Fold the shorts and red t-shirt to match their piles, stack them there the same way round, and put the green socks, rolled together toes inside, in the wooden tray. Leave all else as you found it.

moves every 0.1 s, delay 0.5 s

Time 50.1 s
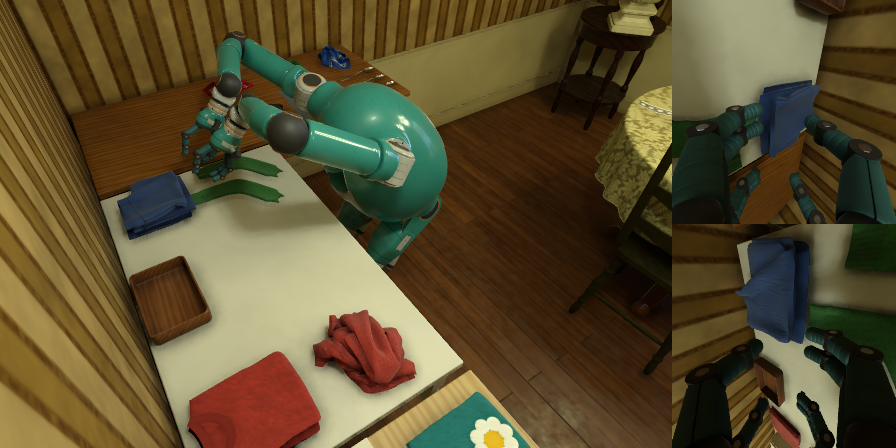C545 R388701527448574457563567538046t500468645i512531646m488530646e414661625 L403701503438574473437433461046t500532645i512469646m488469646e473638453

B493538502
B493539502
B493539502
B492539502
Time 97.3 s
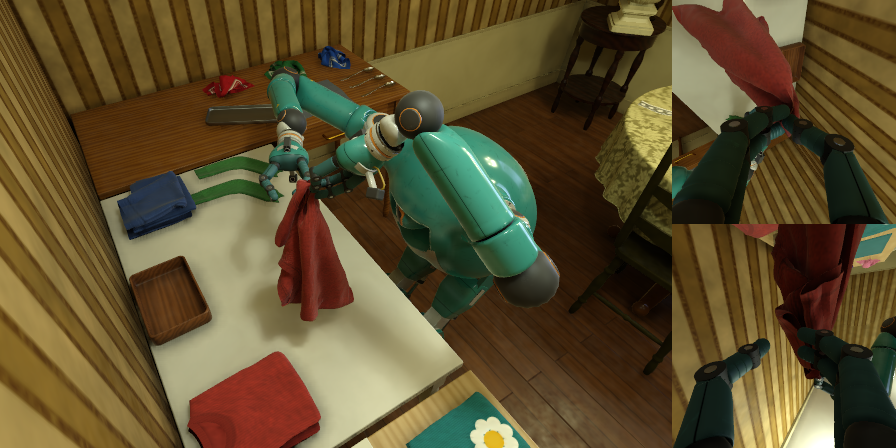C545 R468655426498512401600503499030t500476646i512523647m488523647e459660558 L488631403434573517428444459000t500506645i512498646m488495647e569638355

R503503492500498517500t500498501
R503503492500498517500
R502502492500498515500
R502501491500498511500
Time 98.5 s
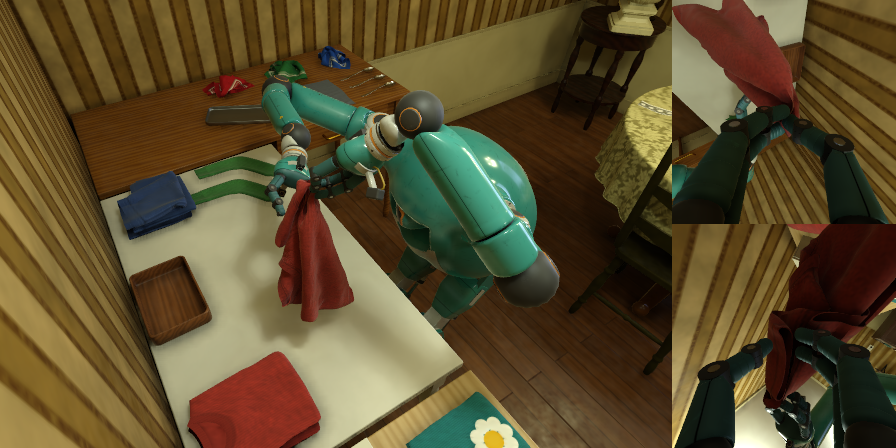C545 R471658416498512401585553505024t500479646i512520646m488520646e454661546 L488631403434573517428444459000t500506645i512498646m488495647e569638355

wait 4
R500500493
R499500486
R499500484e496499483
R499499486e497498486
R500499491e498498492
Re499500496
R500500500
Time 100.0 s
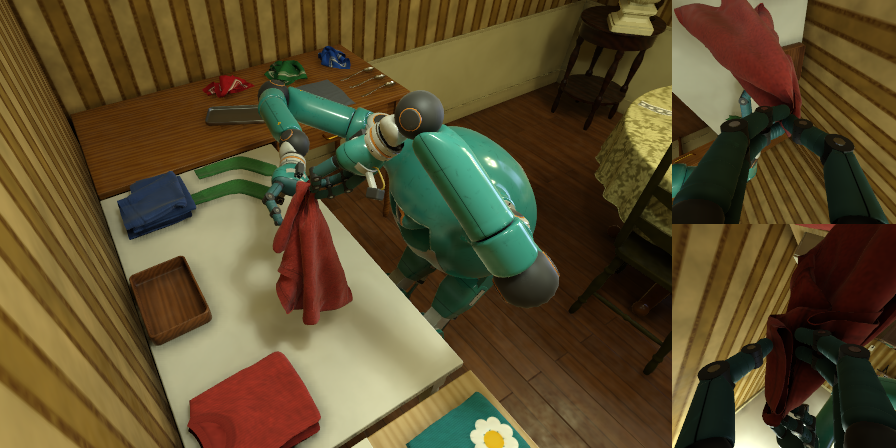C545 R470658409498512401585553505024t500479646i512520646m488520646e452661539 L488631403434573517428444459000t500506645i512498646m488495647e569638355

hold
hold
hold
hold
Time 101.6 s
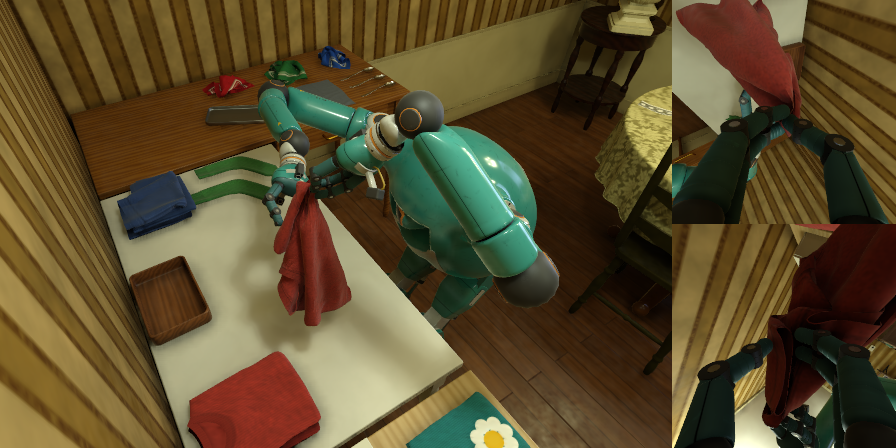C545 R470658409498512401585553505024t500479646i512520646m488520646e452661539 L488631403434573517428444459000t500506645i512498646m488495647e569638355

Rt500505500i500494500m500494500
Rt500505500i500494500m500494500
Rt500505500i500494500m500494500
Rt500505500i500494500m500494500
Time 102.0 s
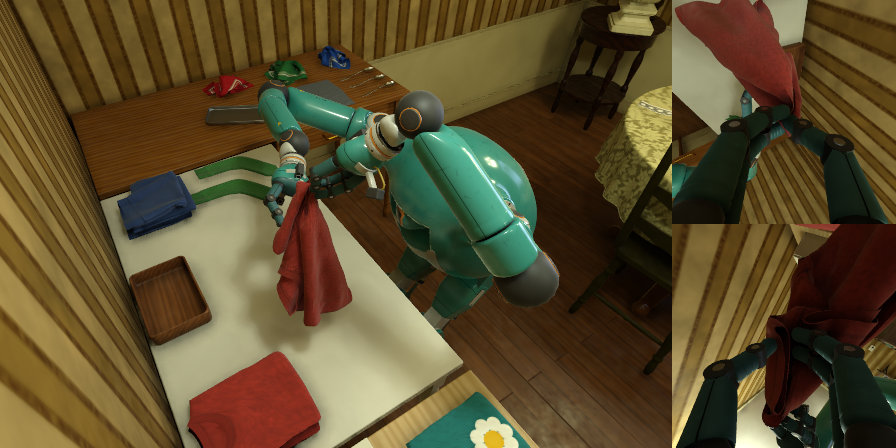C545 R470658409498512401585553505013t500485646i512515647m488515647e452661539 L488631403434573517428444459000t500506645i512498646m488495647e569638355

Rt500505500i500493499m500493499
Rt500506499
Rt500506497i500495497m500494497
Rt500518491i500485493m500485493
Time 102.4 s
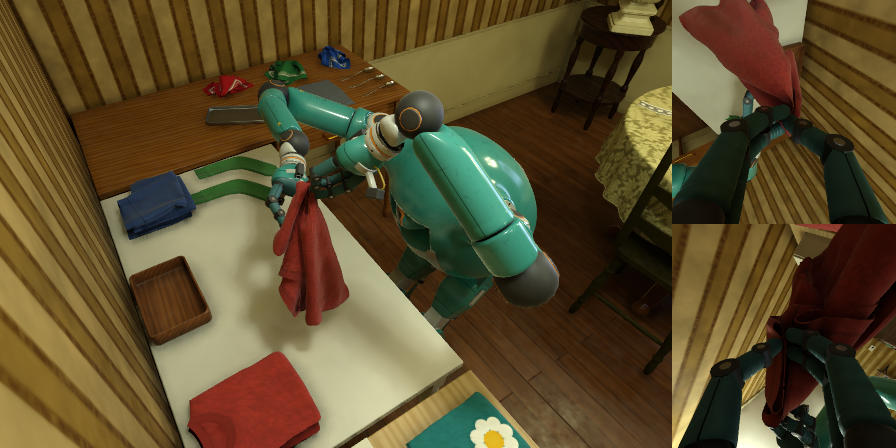C545 R470658409498512401585553505000t500491646i512508647m488508647e452661539 L488631403434573517428444459000t500506645i512498646m488495647e569638355

Rt500528483i500477488m500477488
Rt500531479i500475486m500474485
hold
Rt500527481
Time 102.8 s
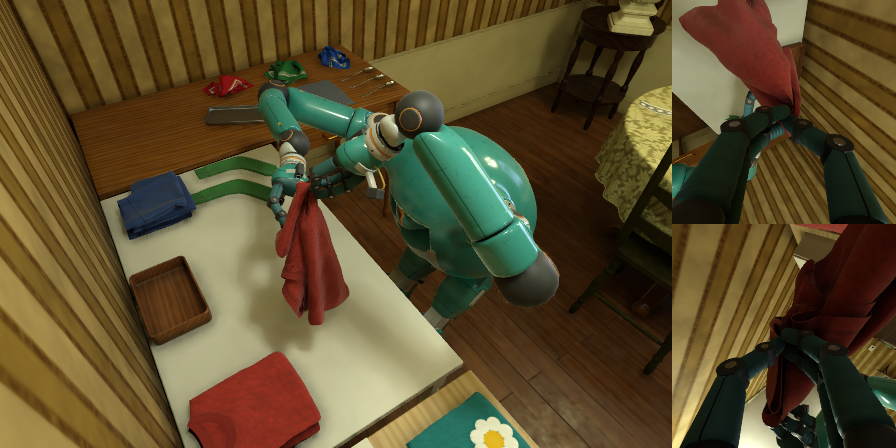C545 R470658409498512401585553505000t500493647i512505648m488505648e452661539 L488631403434573517428444459000t500506645i512498646m488495647e569638355

hold
hold
hold
hold
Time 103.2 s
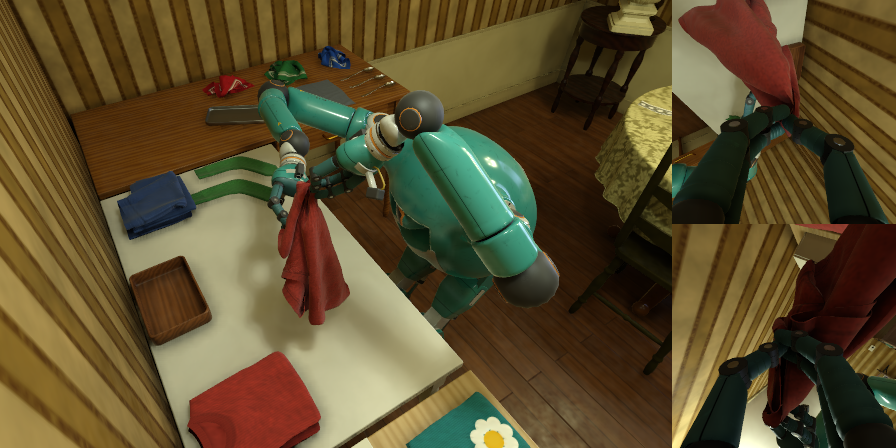C545 R470658409498512401585553505000t500498644i512497644m488504647e452661539 L488631403434573517428444459000t500506645i512498646m488495647e569638355

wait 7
R499499508t500523484i500485491m500477487 L501500499500502500500
R497497518t500507493i500500497m500492494 L501499497500505500500
R497496526t500486500i500515501m500512499 L501498496500508500500
R496496530t500480501i500521501m500521499 L501498495500511500500
R498497529t500474503m500524501 L500498494500514500500
R501498524t500483502i500518502m500515501 L499497494500515500500
R502499515497499505500t500493500m500505500 L498497496500513500500
R502501506494498510500t500499500 L498498498500511500500
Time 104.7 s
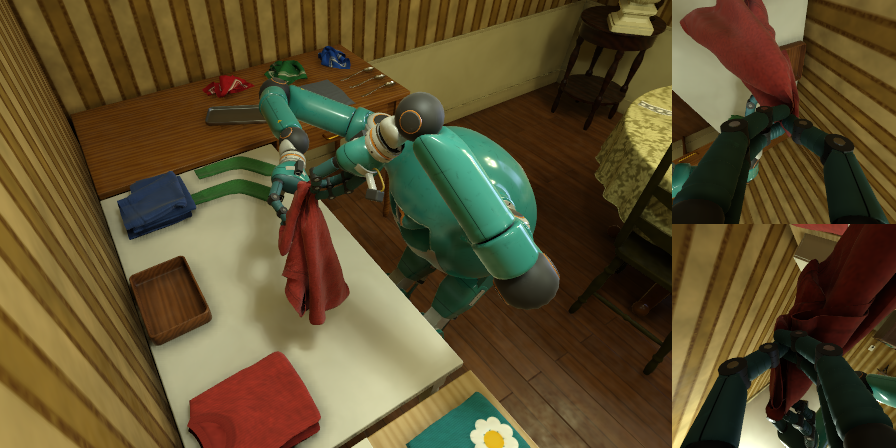C545 R470658414498512401585553505000t500497643i512499644m488504646e454659546 L488631403435573520426444463000t500506645i512498646m488495647e569639355

R502502502492497512500t500502500m500499500 L498498499500510500500
R502501501491497513500i500501500 L499499498500510500500e496500501
R502501501491497513500t500501500 L499499498500510500500
R502502501491498513500 L499498499500510500500
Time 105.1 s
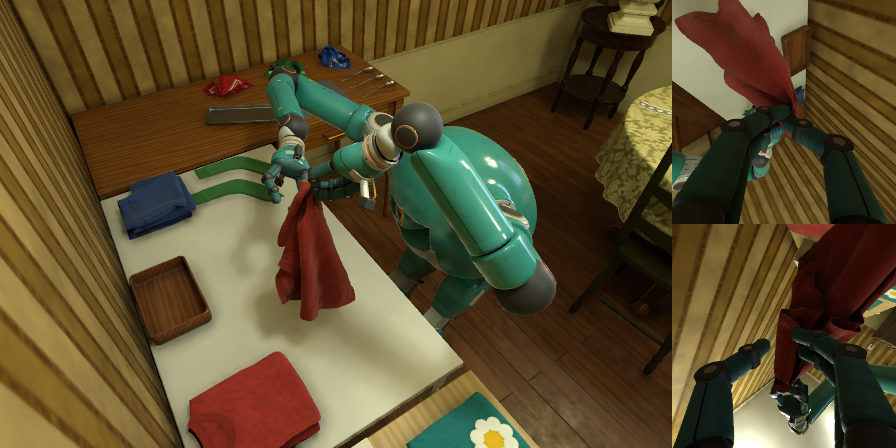C545 R469656425498511401584554505033t500473646i512520646m488526647e460658558 L488630400440573533420444478000t500506645i512498646m488495647e567641354

R502502500491498513500 L498498499500510500500
R502502500491497513500 L497498499500509500500
R502502500491497513500 L498498499500510500500
R501502500491497513500 L498498499500510500500
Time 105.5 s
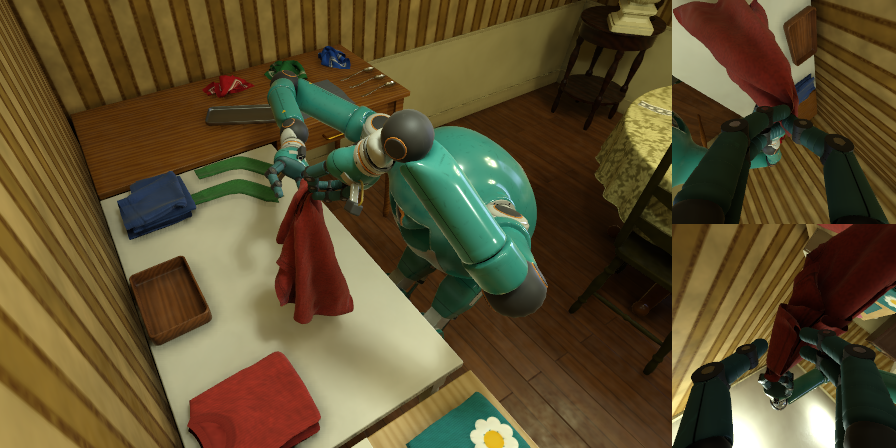C545 R470656426501499400573569500034t500474645i512525646m488525647e458667558 L487630400446573542417445491000t500506645i512499646m488495647e565642354

R501501500491497513500 L498498498500510501500
R501502500490497513500 L498498498500510501500
R502502500490497513500 L498498498500509500500
R501502499491498513500 L497498499500509500500
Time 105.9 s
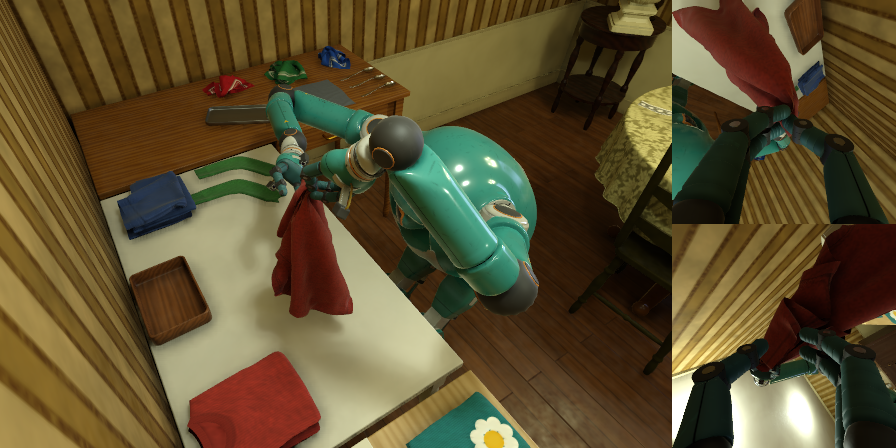C545 R471657426506487401558581493034t500474645i512525646m488525647e455678557 L487629400453573549417445503000t500506645i512499646m488495647e561642355

R501502499491498513500 L497497499500510500500
R502502499491497512500 L498497499500510500500
R502502499491497512500 L498497498500510500500
R501502498491498512500 L497498498500509500500
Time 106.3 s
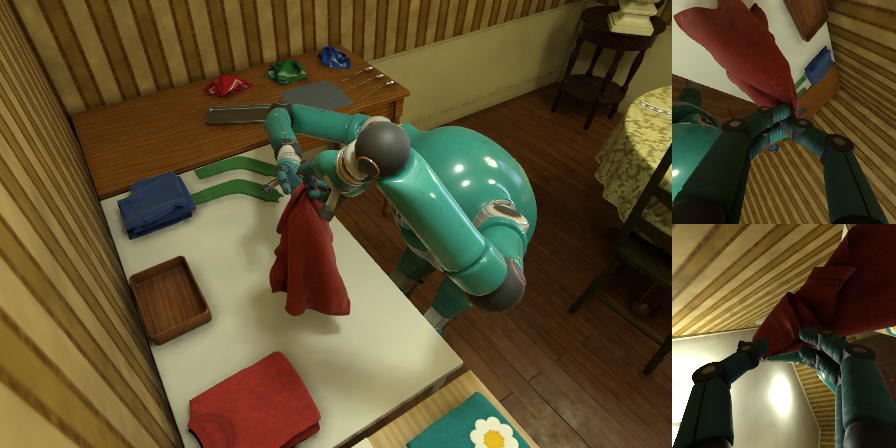C545 R472658427514476404541590484034t500474645i512525646m488525647e454692554 L486628399461573556419444516000t500506645i512499646m488495647e556642357

R501503498493498510500 L497498499500508500500
R501502499495498508500 L499498500500506500500
hold
R500500500499500501500
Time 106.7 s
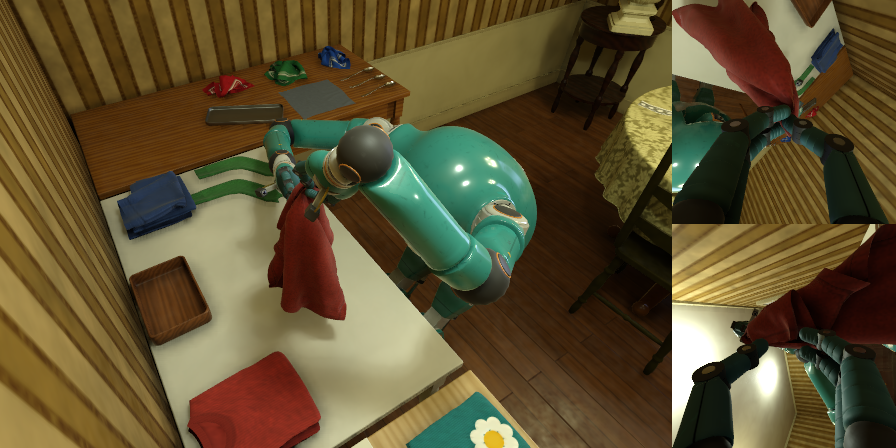C545 R472659426523467408525593473034t500474645i512525646m488525647e454704550 L485627399470573561421444527000t500506645i512499646m488495647e551641361

hold
hold
hold
hold
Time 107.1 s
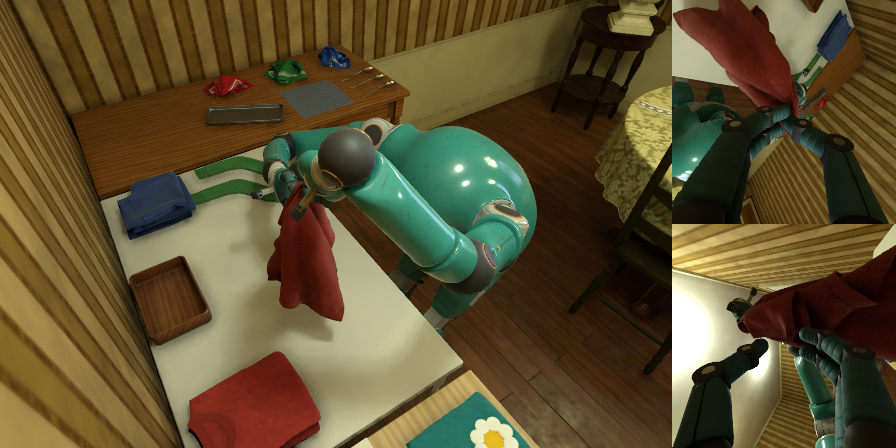C545 R473659426530463412512593465034t500474645i512525646m488525647e455710546 L484626398476573564425445535000t500506645i512499646m488495647e548640364

hold
hold
hold
hold
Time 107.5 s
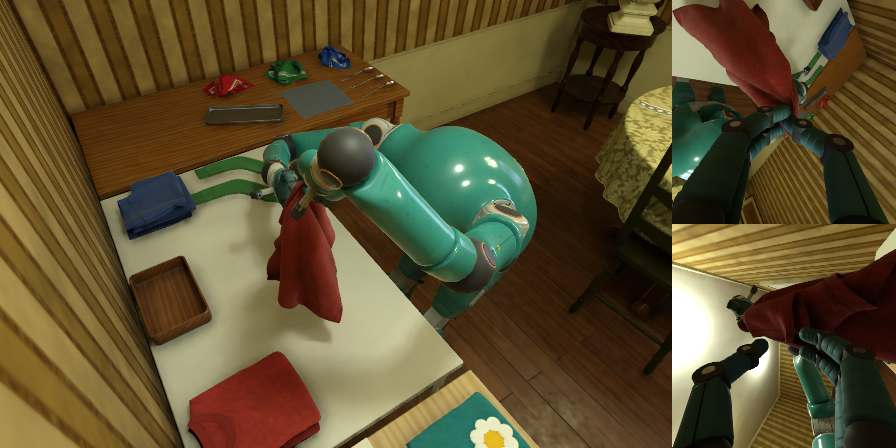C545 R473659426530463412512593464034t500474645i512525646m488525647e455711546 L485626398476573564425445535000t500506645i512499646m488495647e548640364

hold
hold
hold
R501498496
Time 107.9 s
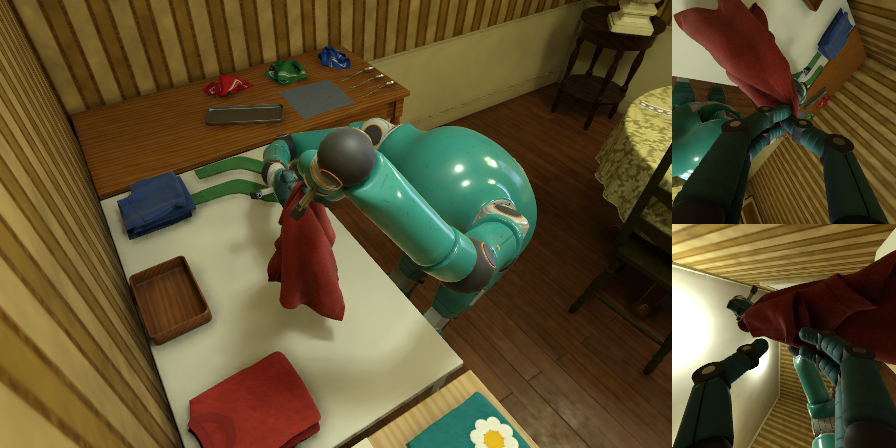C545 R473659426530463412512593465034t500474645i512525646m488525647e455711546 L485626398476573564425445535000t500506645i512499646m488495647e548640364

R503497493
R503496490
R503495488
R504495487
R504495487
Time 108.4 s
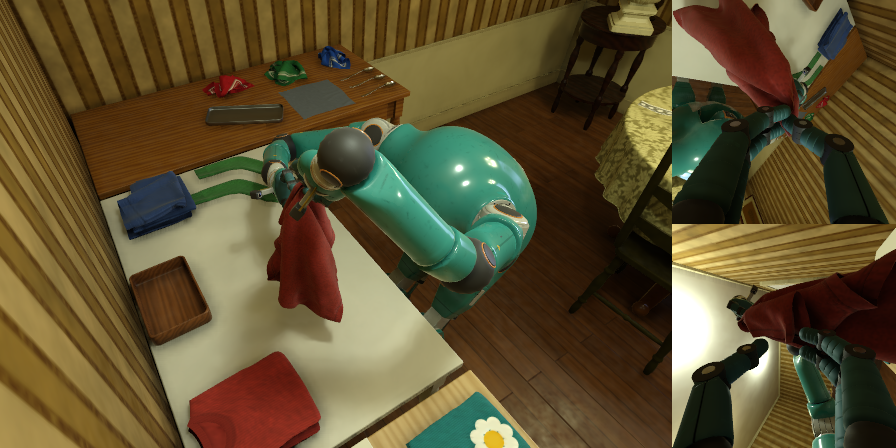C545 R473659425530463412512593464034t500474645i512525646m488525647e455710546 L485626398476573564425445535000t500506645i512499646m488495647e548640364

R504495487
R504495488
R503496490
R502497493
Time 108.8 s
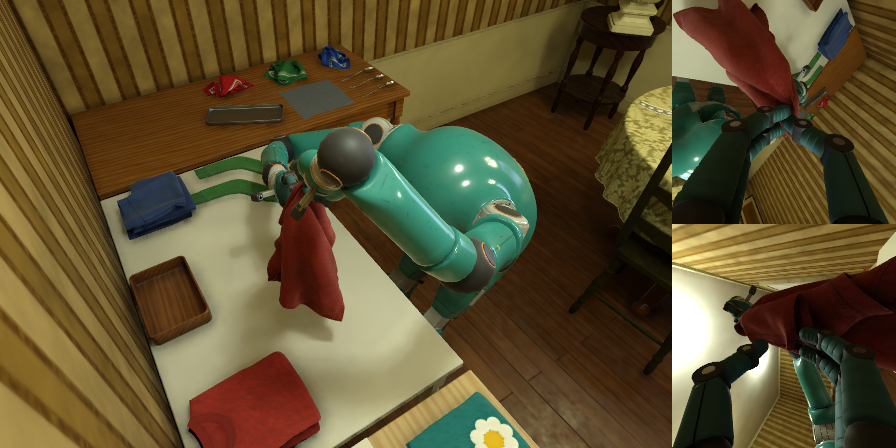C545 R474657420530462412512593464034t500474645i512525646m488525647e452708541 L485626398476573564425445535000t500506645i512499646m488495647e548640364

R501498497
hold
R500500500
hold
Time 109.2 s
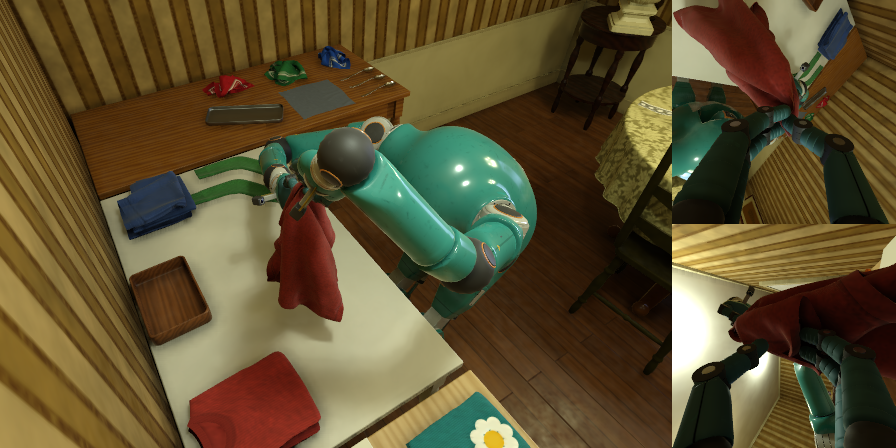C545 R476655415530462412512593464034t500474645i512525646m488525647e451706535 L485626398476573564425445535000t500506645i512499646m488495647e548640364

hold
hold
hold
hold
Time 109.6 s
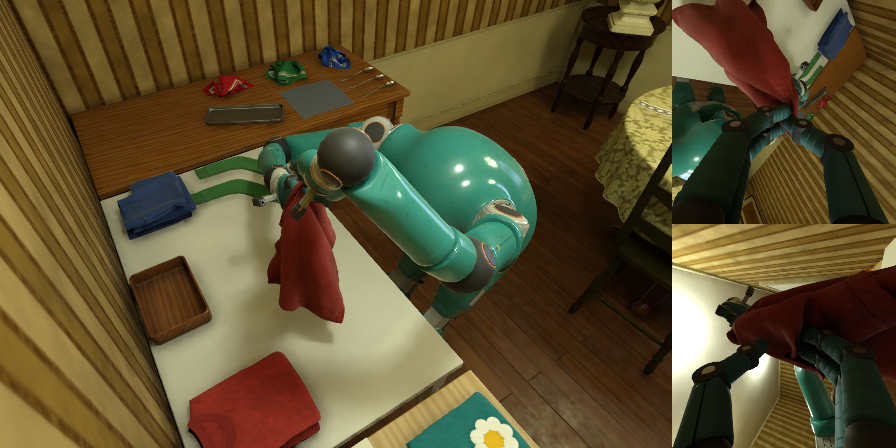C545 R476654414530462412512593464034t500474645i512525646m488525647e450705534 L485626398476573564425445535000t500506645i512499646m488495647e548640364

hold
R501500497
R502499494
R502499495
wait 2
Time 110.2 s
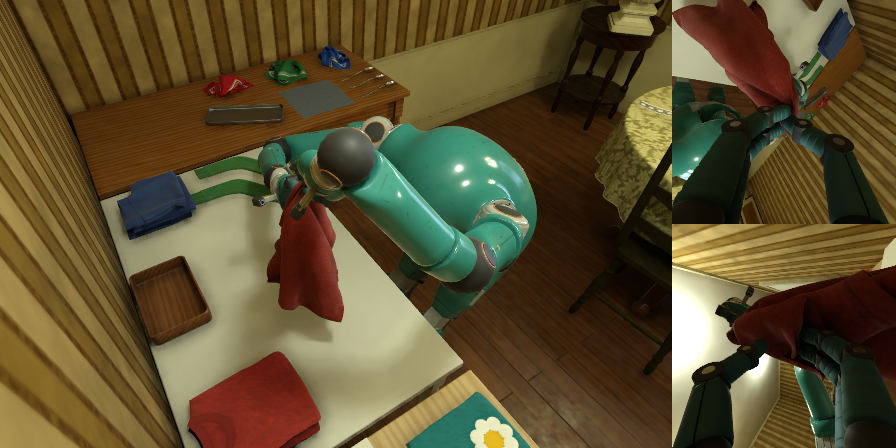C545 R476654414530462412512593464034t500474645i512525646m488525647e450705534 L485626398476573564425445535000t500506645i512499646m488495647e548640364

hold
hold
hold
hold
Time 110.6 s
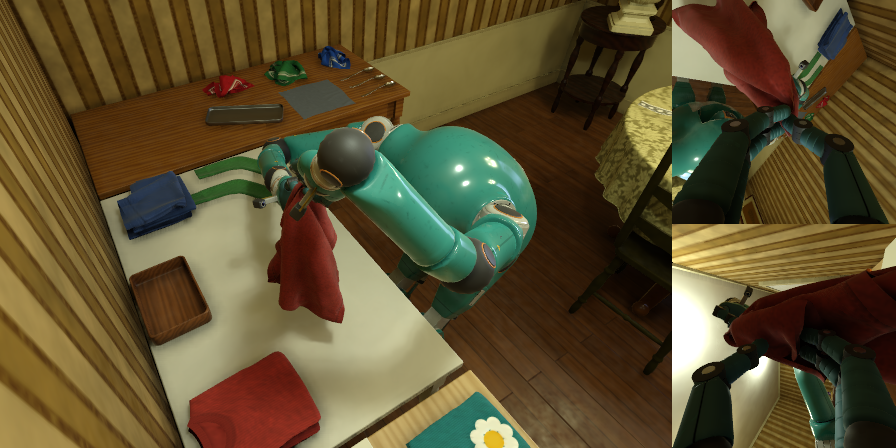C545 R477654412530462412512593464034t500474645i512525646m488525647e450705533 L485626398476573564425445535000t500506645i512499646m488495647e548640364

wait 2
R500499500t500501500i500499500m500498500
R500498500t500505500i500495500m500495500
R500497500m500495500
Rt500505500i500495500m500495500
R499498501t500505500i500495500m500495500
R499497501t500505500i500495500m500495500
R500497501t500505500i500495500m500495500
R500498500t500505500i500495500m500495500
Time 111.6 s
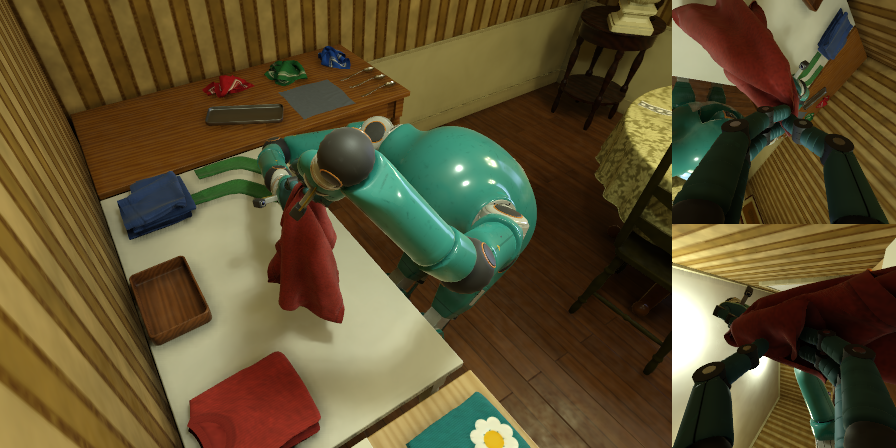C545 R477654412530462412512593464029t500476645i512523646m488522647e450704533 L485626398476573564425445535000t500506645i512499646m488495647e548640364

R500498500t500505500i500495500m500495500
R500497500t500505500i500495500m500495500
R500497501t500505500i500495500m500495500
R500497501t500505500i500495500m500495500
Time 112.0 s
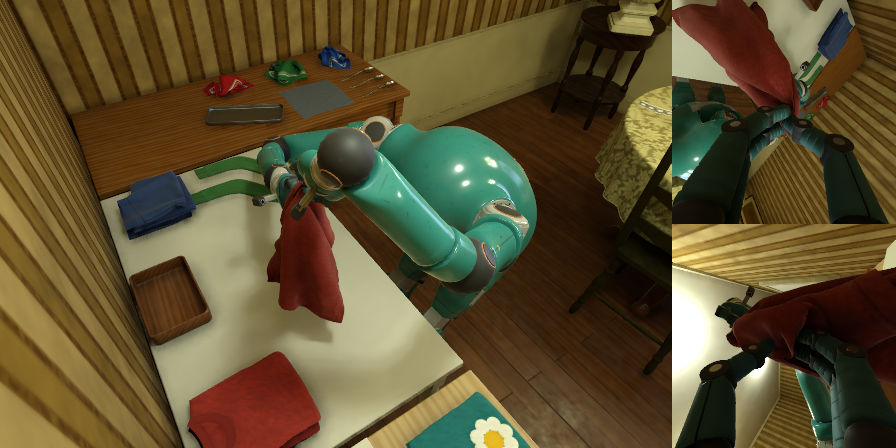C545 R477652413530462412512593464017t500482645i512517647m488517647e450703533 L485626398476573564425445535000t500506645i512499646m488495647e548640364

R500497501t500505500i500495500m500494500
R500498500t500505500i500495500m500494500
R500499500t500506499i500494499m500493499
Rt500502499i500493499m500492499
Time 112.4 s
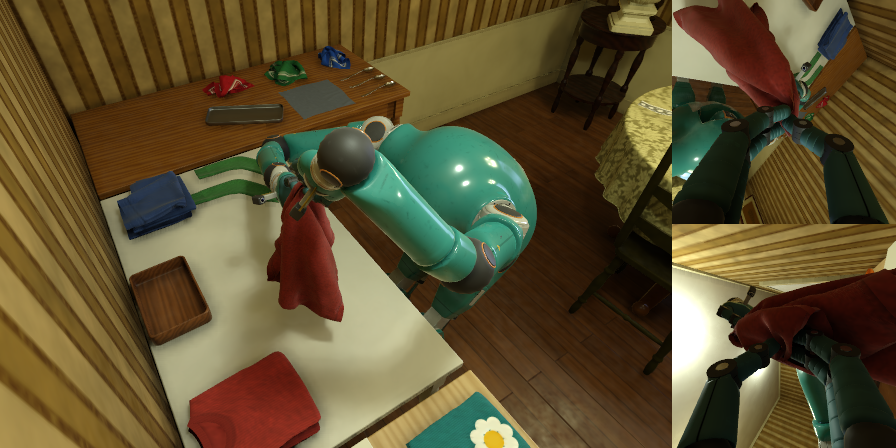C545 R477651413530462412512593464006t500488645i512511647m488511647e450702533 L485626398476573564425445535000t500506645i512499646m488495647e548640364

Ri500492499
Rt500508496i500494497m500492496
Rt500521490i500486493m500484492
Rt500531482i500478487m500477486
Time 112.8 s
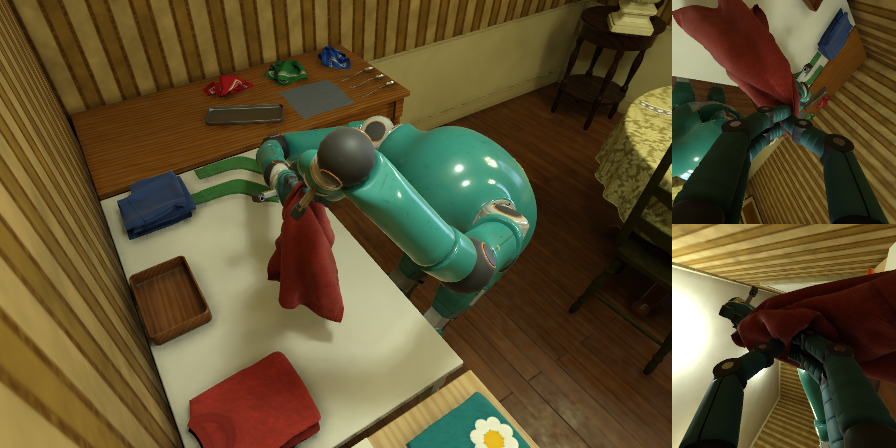C545 R477650413530462412512593464000t500491647i512508648m488508648e449701533 L485626398476573564425445535000t500506645i512499646m488495647e548640364

Rt500534479i500475486m500474485
Ri500476486
hold
hold
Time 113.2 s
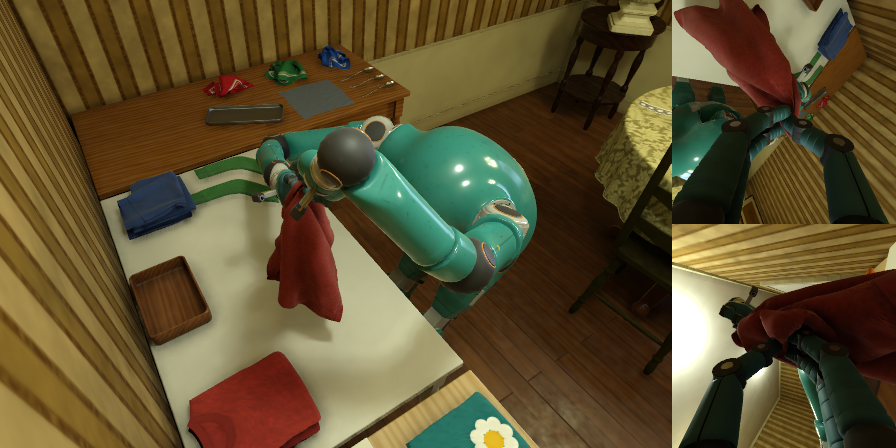C545 R477650413530462412512593464000t500489647i512506648m488506648e449701533 L485626398476573564425445535000t500506645i512499646m488495647e548640364

R498498502503500496500 L500501499500499500500
R497496505505501492500 L500501499500497500500
R497494508508501489500 L501502499500495500500
R496492509509501486500 L502503499500494500500
R496492509510502485500 L502504498500494500500
R496492508510502484500 L501504498500494501500
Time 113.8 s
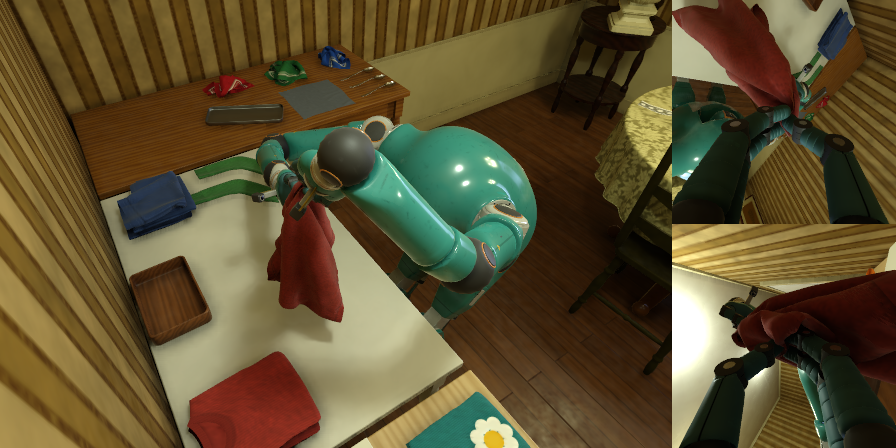C545 R477650413530463412513593465000t500492646i512505647m488505648e449700534 L485626398476573564424445535000t500506645i512499646m488495647e548640364

R496491508510502484500 L502504498500494500500
R496491507510501485500 L502504498500494500500
R496490506510501485500 L501504499500494500500
R498490505510502484500 L501504499500494500500
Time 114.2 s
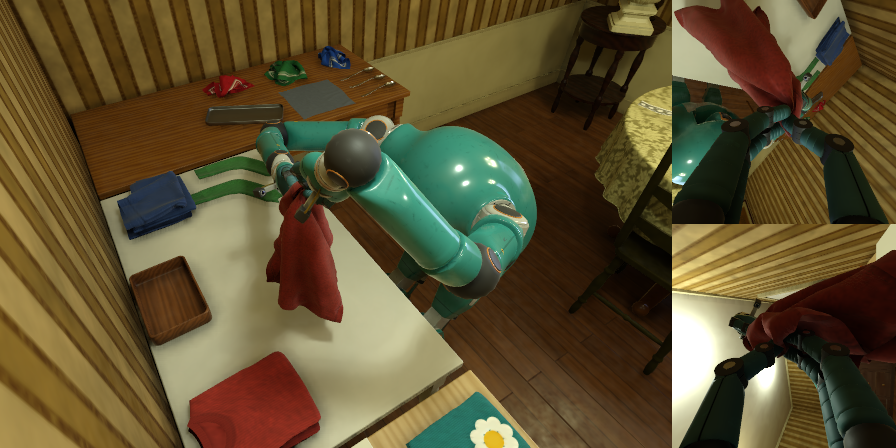C545 R475647417522468408530592475000t500492646i512505647m488505648e449688542 L485628398472573562422445530000t500506645i512499646m488495647e551642361

R499490504510502484500 L502504498500494500500
R499490503510502485500t500531480 L502504498500495500500
R499490502507503485500 L501504498501495500500
R500490501503505484500 L501505499500494500500
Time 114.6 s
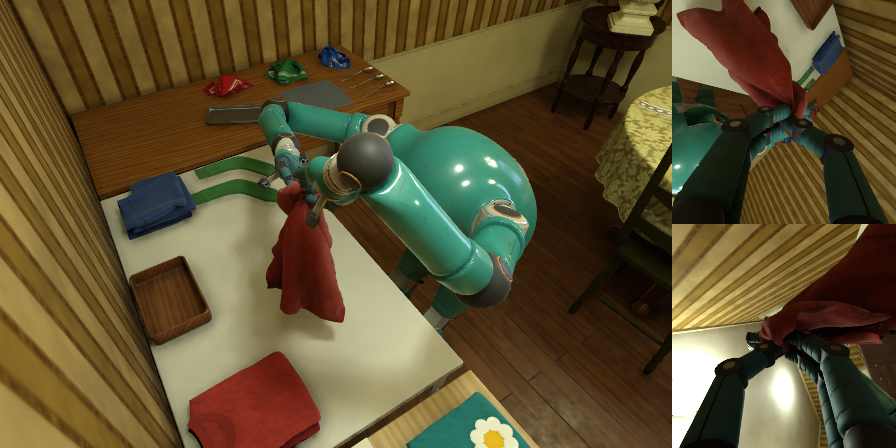C545 R473644420514478403550586487000t500492646i512505647m488505648e452672548 L485629397466573559420444522000t500506645i512499646m488495647e555643357

R501491500501507483500 L501505499500494500500
R502490500501507483500 L501505499500495500500
R502490500501507483500 L501505498500495500500
R502489500500507484500 L502505498500494500500
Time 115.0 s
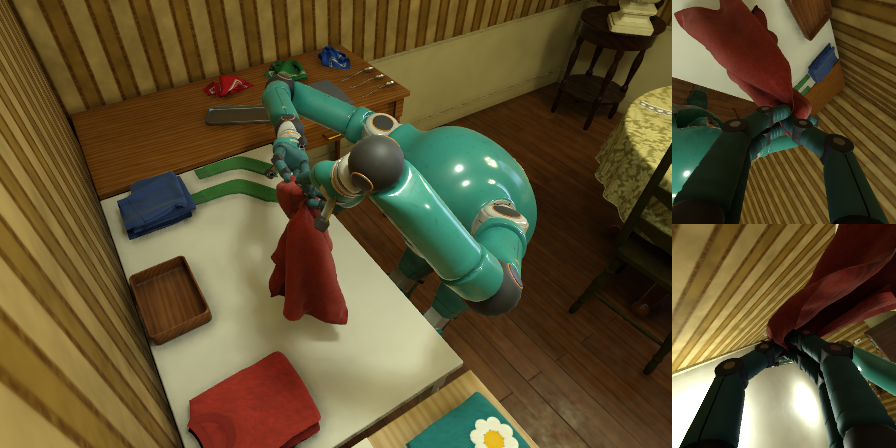C545 R472639421507489401569573496000t500492646i512505647m488505648e457658552 L486631396461573556418444516000t500506645i512499646m488495647e558645355

R502489500500507484500 L502505499500494500500
R502488500500507483500 L501505499500495500500
R501488500500507483500 L501505499500495500500
R501488500500507483500 L501506498500494499500
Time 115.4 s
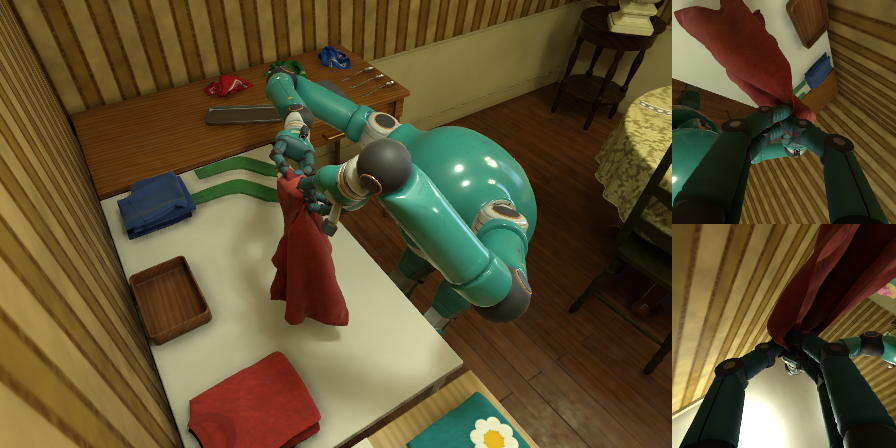C545 R473635422495490401585553490000t500492646i512505647m488505648e457656550 L486633396456573552417444509000t500506645i512499646m488495647e561646353

R501488500500507483500 L502506498500494500500
R502488500500507484500 L501506499500495500500
R501490500500506487500 L501505499500496500500e509499498
R501492500500504490500 L501503499500497500500
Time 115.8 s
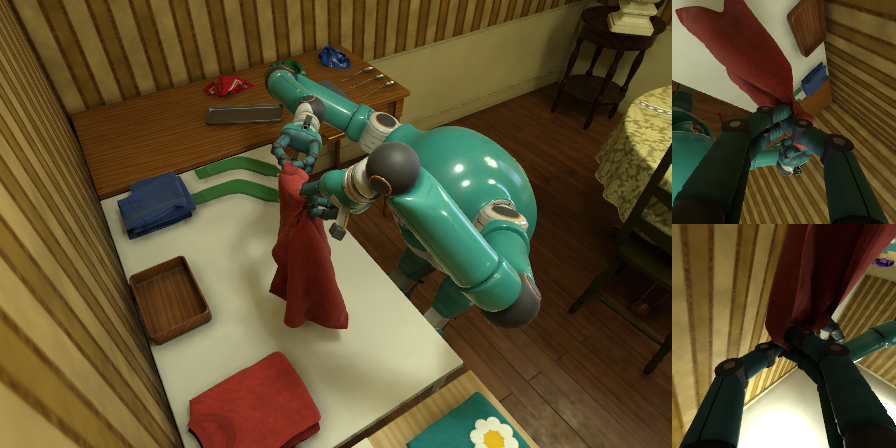C545 R473631422482493402594530481000t500492646i512505647m488505648e457652546 L487636395452573549417444502000t500506645i512499646m488495647e565647351

R500496500500502495500 L501501500500498500500
R500499500
R500500500
L500500500
